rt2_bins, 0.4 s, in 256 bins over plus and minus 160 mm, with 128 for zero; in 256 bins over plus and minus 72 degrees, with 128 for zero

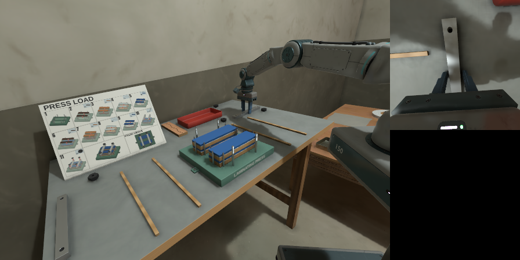R 362 -648 16, 0 1 -100, 70 -72 0, 37. Base. Camera 507 437 404, 16 -90 -42, -99 -13 -10

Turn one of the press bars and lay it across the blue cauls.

0 128 128 128 128 128 128 220 128 128 128
